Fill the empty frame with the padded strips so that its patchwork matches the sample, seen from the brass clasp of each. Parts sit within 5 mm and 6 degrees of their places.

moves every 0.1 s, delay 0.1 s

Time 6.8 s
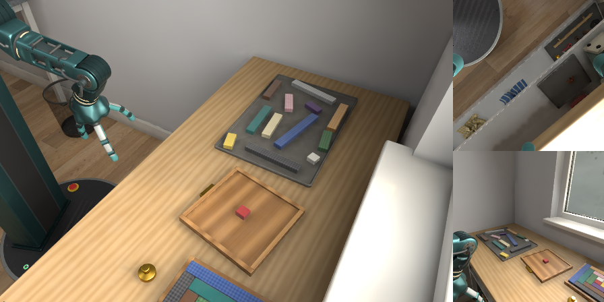C544 R417664437518598512597485480148t500416653i573542653m427542653e365582447

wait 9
R501499499
R507494495499498499500t500506500i495497500m505497500
R515488489498495497500t500512500i490494500m510494500
R525484480497491496500t500511500i490494500m510494500
R533482473496488495500t500509500i491495500m509495500
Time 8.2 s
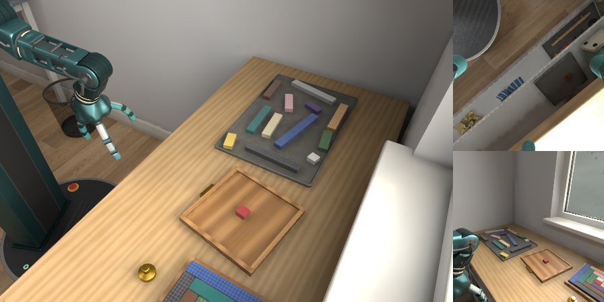C544 R420662435520597512597482484140t500422653i567539653m433539653e367582446

R540478467495486495500t500506500i491495500m509495500
R542476462494485495500t500505500i491495500m509495500
R540474459494484496500t500505500i491495500m509495500
R538472457493483497500t500507500i491495500m509495500
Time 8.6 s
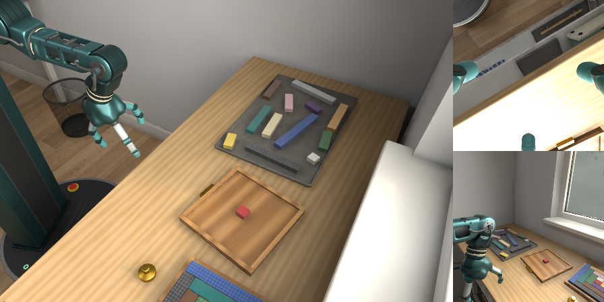C544 R436653421525596510597475505115t500432653i556532653m444532653e379579441

R535469456492483498500t500508500i491495500m509495500
R532468456492484500500t500508500i490494500m510494500
R528466455492485501500t500508499i490494499m510494499
R524464454491485502500t500508500i490494495m510494495
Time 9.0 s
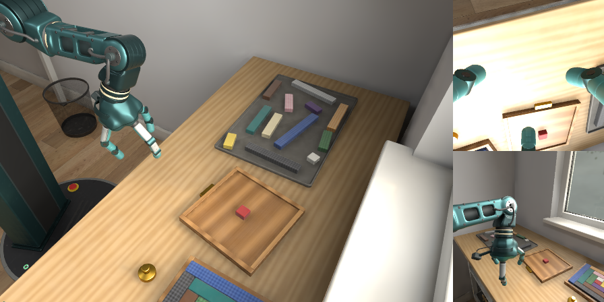C544 R451640402525597506591474531093t500441653i545526653m455526653e393574432

R521461453491486503500t500508500i490494490m510494490
R517459454492487504500t500509500i489494485m511494485
R513457455492487506500t500512494i496498493m504498493
R509457456491488507500t500512490i497498493m503498493
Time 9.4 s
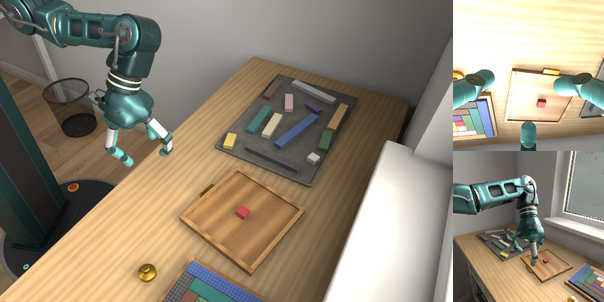C544 R460623382520598500583483553065t500451653i531518643m469518643e405565423

R506454456491489508500t500511487i498499497m502499497
R502453457492490508500t500508494
R499452459493491509500t500504501i495497497m505497497
R495452460493492510500t500499501i500500499m500500499
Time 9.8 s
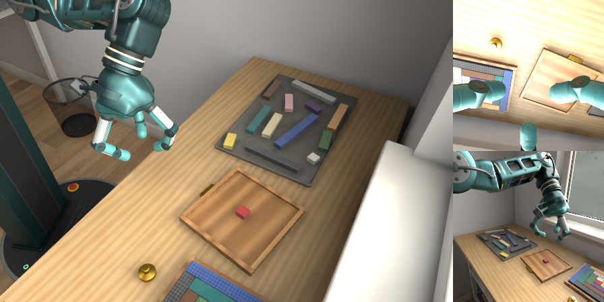C544 R462604362510599491574499567049t500466640i528516637m472516637e414554414

R494454465494493510500t500501495
R492458470495495509500t500500498i499499500m501499500
R493468479496496507500t500499499i501501501m499501501
R495478486497498505500t500500499i500500501m500500501
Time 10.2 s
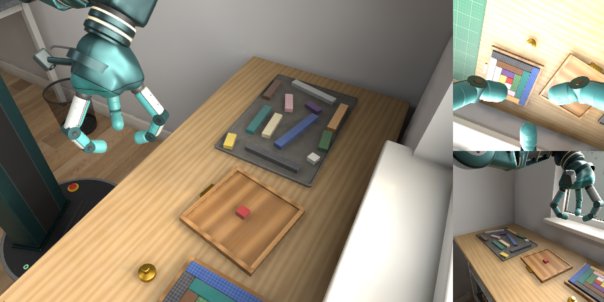C544 R459584347497599483565515574047t500467639i527515636m473515636e420542407

R497489494t500501497i502501501m498501501
Rt500502497
R500501500
hold
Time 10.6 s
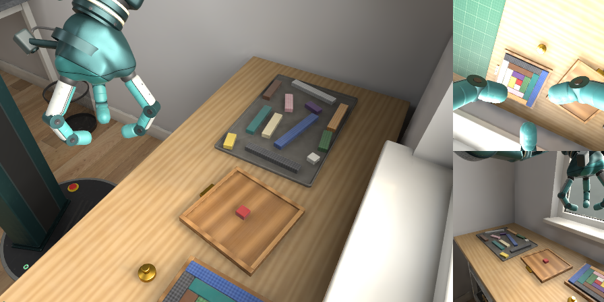C544 R457578343492598481563519575047t500468637i527516636m473516636e421539405

hold
B500500501
B500500507
B500500518
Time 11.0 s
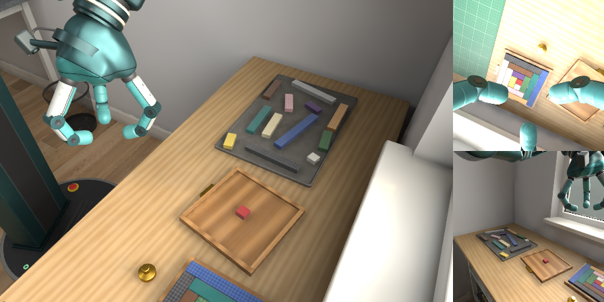C544 R458578343493598481563519575048t500468637i528516636m472516637e421539405

R500500501500499500500 B500500533
R501500502 B500500546
B500500556
R501499502 B500500564
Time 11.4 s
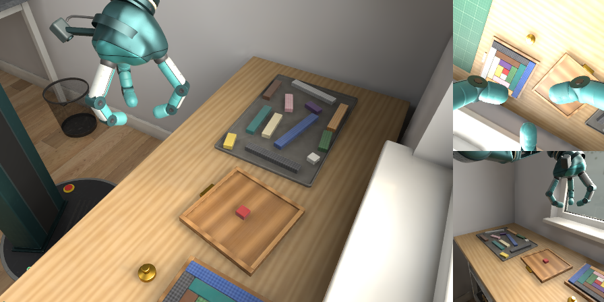C544 R469578356495598480554519582048t500468637i528516636m472516637e424539412

B500500571
R500499501 B500500575
R500500501 B500500576
B500500575
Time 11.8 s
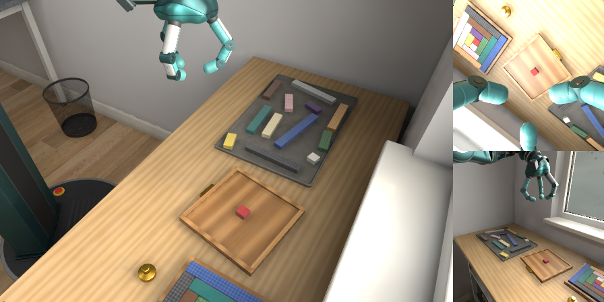C544 R486578386499598480536519591048t500468637i528516636m472516637e431539430

B500500572
B500500566
B500500557
B500500547
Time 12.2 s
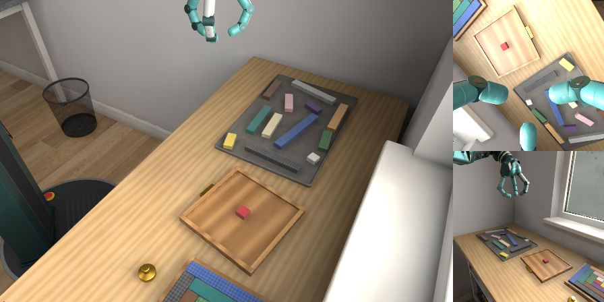C544 R497578418503598480516520597048t500468637i528516636m472516637e433539450

R500500498 B500500536
R500500498 B500500522
R500500498 B501500509
R500500498 B506500501
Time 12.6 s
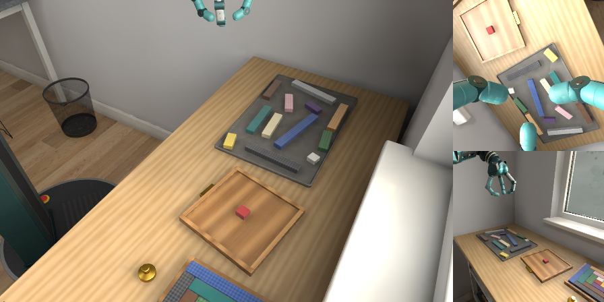C544 R499578432505598480507520598048t500468637i528516636m472516637e433539461

B515500499
B527500499
B538500500
B548500500
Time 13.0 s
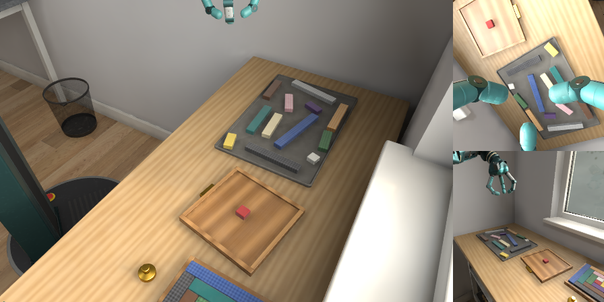C544 R505577434506598480507519598048t500468637i528516636m472516637e438539463

B556500501
R502501501 B562500501
B565500500
B567500500
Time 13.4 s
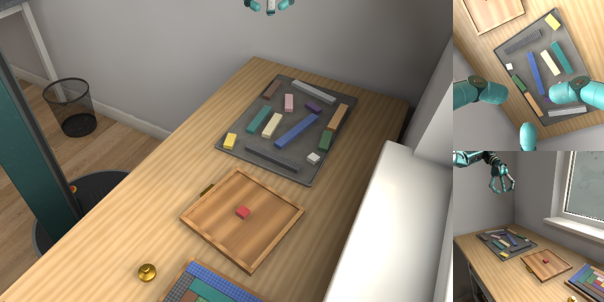C544 R528578447505598480507519598048t500468637i528516636m472516637e459539474

B567500500
B564500501
B560500500
B554500500
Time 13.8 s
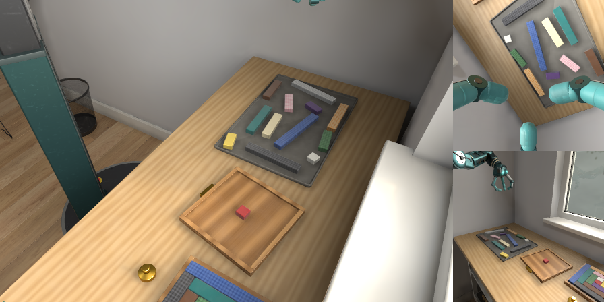C544 R554578460505598480507520598048t500468637i528516636m472516637e484539487

B546500500
B536500501
B526500500
B515500500
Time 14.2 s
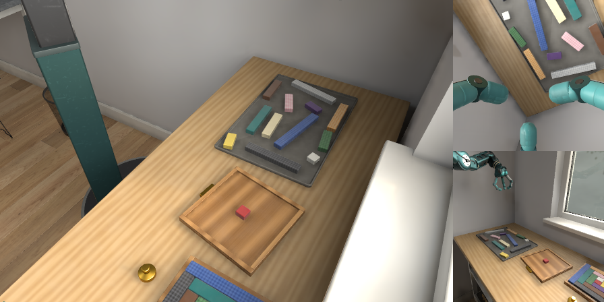C544 R571578468505598480506520598048t500468637i528516636m472516637e502539496

B505500498
B500500491
B499500479
B499500467
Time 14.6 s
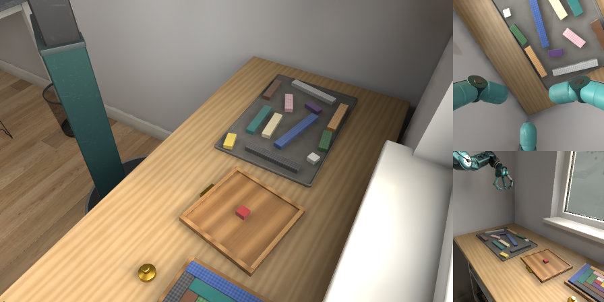C544 R572578467505598480508520598048t500468637i528516636m472516637e506539497

R501501499 B500500456
B500500447
R500501499500501500500 B500500439
R499500498 B500500433
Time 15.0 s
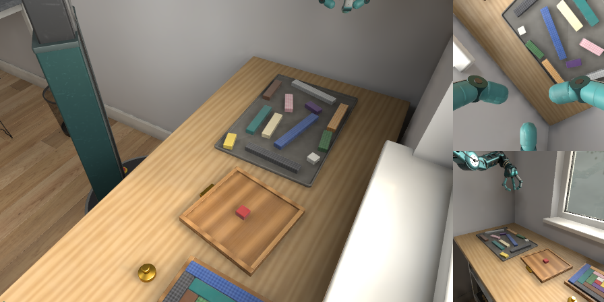C544 R567578445502598479522520596048t500468637i528516636m472516637e506539485

B500500427
B500500423
B500500421
B500500420
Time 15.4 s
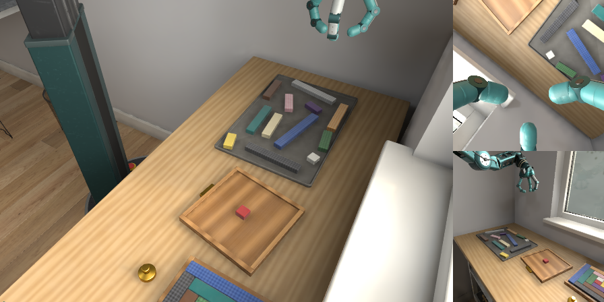C544 R553578412498598480543519588048t500468637i528516636m472516637e503539466

B500500421
B500500425
B500500430
B500500436
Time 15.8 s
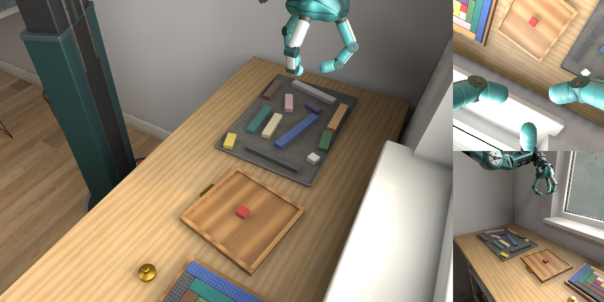C544 R532578381493598481562519576048t500468637i528516636m472516637e495539445

B500500444
B500500453
B500500463
R501500502 B500500475
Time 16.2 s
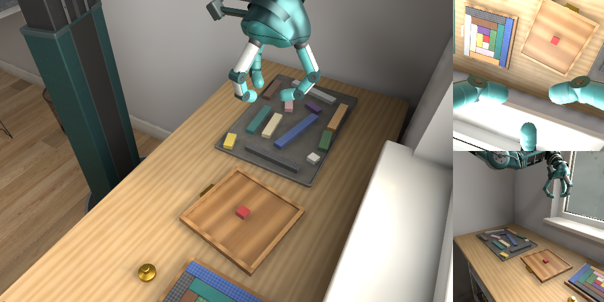C544 R513578364490598482573519565048t500468637i528516636m472516637e487539432

B500500486
R502499502
hold
hold
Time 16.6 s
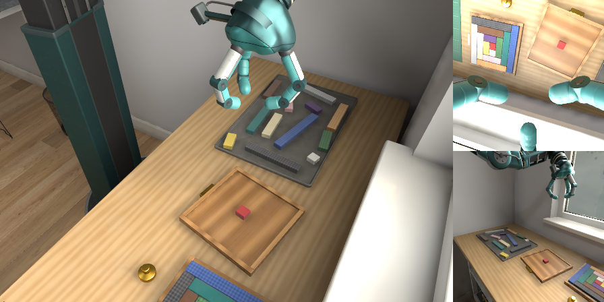C544 R509578361489598482576519562048t500468637i528516636m472516637e484539428

hold
hold
hold
R500502500
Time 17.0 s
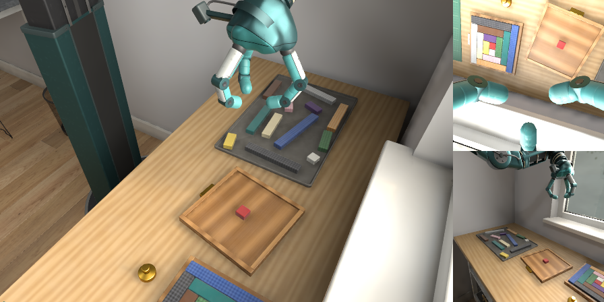C544 R509578361489598482576520562048t500468637i528516636m472516637e484539429

R500506500e500506500
R500511501e500512500
R500516500e500517500
R500519500e500520500
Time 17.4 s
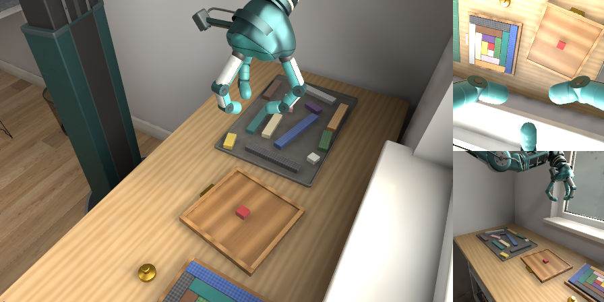C544 R509581361489598482576520562048t500468637i528516636m472516637e484542429

R500523500e500522500
R500527500e500522501
R500525500e500521500
R500521500e500521500
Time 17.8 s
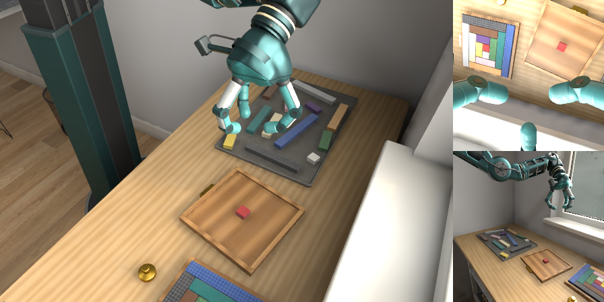C544 R509592361489598482576520563048t500468637i528516636m472516637e484551429

R500519500e500521500
R500520500e500521500
R500521500e500521500
R500522500e500522500
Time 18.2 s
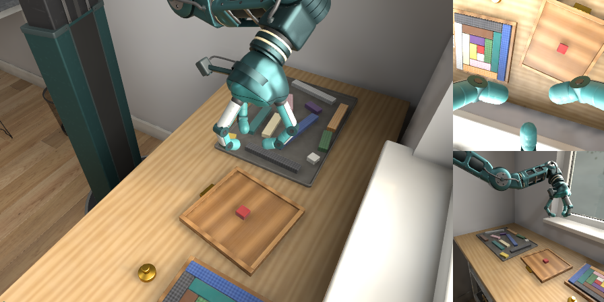C544 R509601361489598482576520562048t500468637i528516636m472516637e484560429

R500522501e500522500
R500521501e500521500
R500520500e500520500
R500519500e500520500
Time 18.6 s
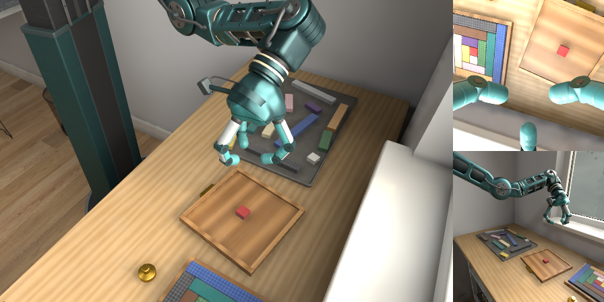C544 R509610361489598482576520562048t500468637i528516636m472516637e484569429

R500520500e500520500
R500519500e500520500
R500520500e500520500
R500520500e500520500
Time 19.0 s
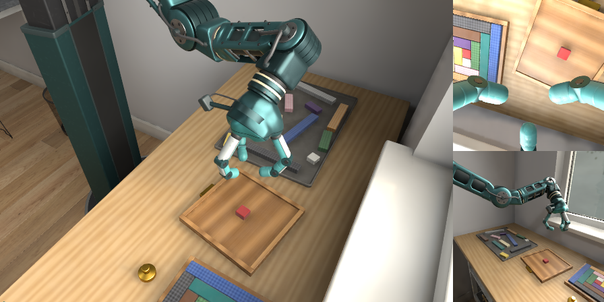C544 R509619361489598482576520562048t500468637i528516636m472516637e484578429

R500521500e500520500
R500520500e500520500
R500519500e500520500
R500519500e500520500
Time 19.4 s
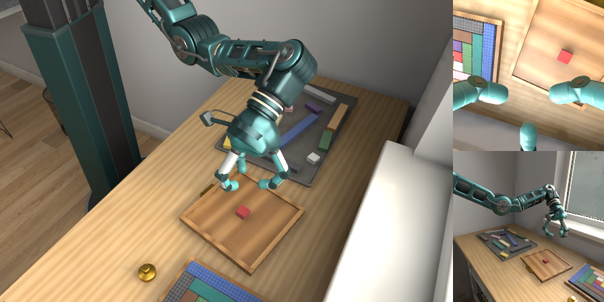C544 R509628361489598482576520562048t500468637i528516636m472516637e484586429

R500519500e500520500
R500520500e500520500
R500519500e500520500
R500517500e500520500
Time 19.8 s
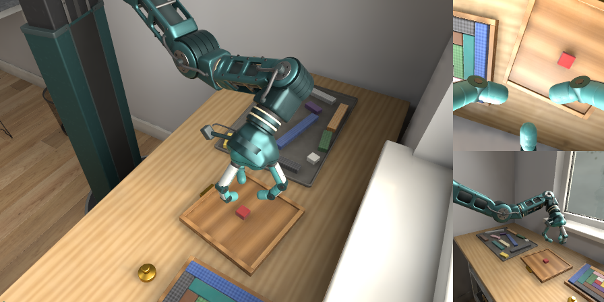C544 R509636361489598482576520562048t500468637i528516636m472516637e484595429

R500512500e501517499
R500506500
hold
hold
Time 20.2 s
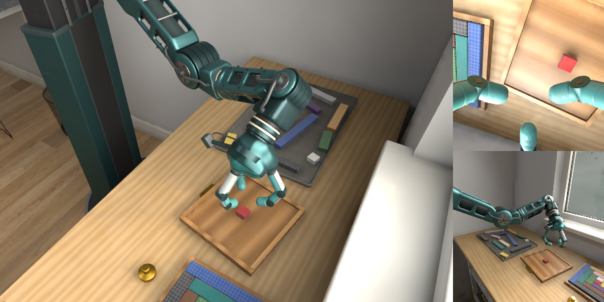C544 R509640361489598482576520562048t500468637i528516636m472516637e484602429

hold
hold
R503500504499499497500i499499500m502499500
R507500509497497493500i498499499m502499499
R512502517496494488500t500502499i495497498m505497498
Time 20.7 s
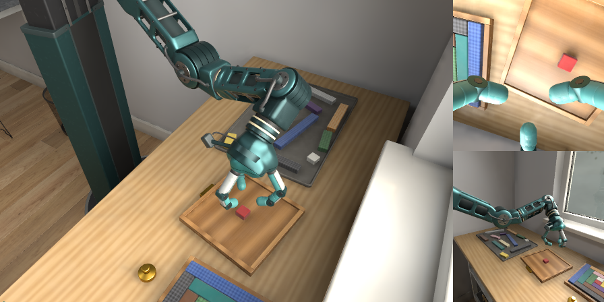C544 R510640361491598482576519563047t500468637i528516636m472516637e484602429

R518505524495492485500t500499501i499500500m501500500
R525509533494489484500t500502499i498499499m502499499
R532512539494487486500t500501500i501501501m499501501
R535515542496487490500t500501500i499499500m501499500
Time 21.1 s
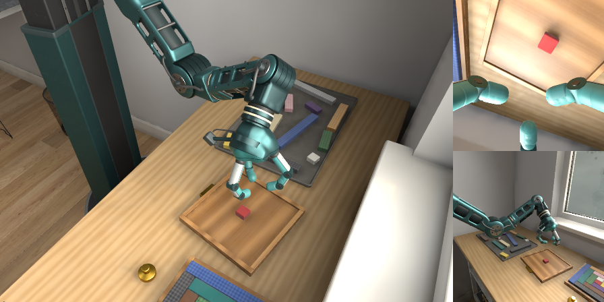C544 R518642371513596474570509570043t500469637i525514636m475514636e479616439

R536516543499488495500t500501500i501500501m499501501
R537517543500488498500
R537517542500488500500
R536518542501488501500
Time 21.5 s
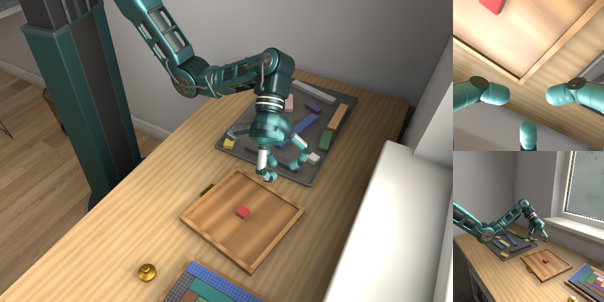C544 R534649389527593475557506582042t500470636i525514636m475514636e479624451

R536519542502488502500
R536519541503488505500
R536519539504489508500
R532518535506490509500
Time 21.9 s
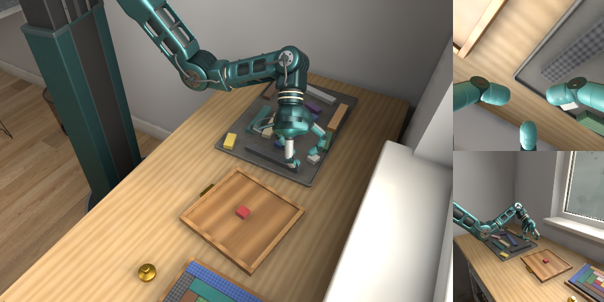C544 R550657407527595482541506591042t500471636i525515636m474515636e484623459

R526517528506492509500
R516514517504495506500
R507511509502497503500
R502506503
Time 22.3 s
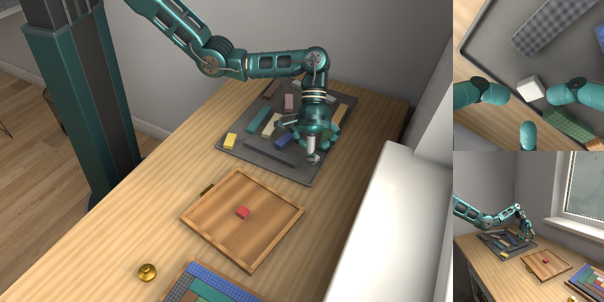C544 R561664420516598491530504595042t500471636i525515636m474515636e494615462

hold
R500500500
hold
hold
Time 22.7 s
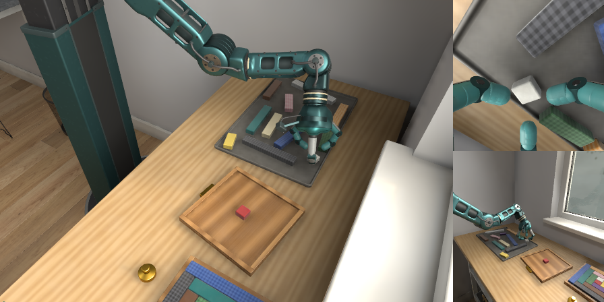C544 R561666421516598492529503596042t500471636i525515636m474515636e495614462

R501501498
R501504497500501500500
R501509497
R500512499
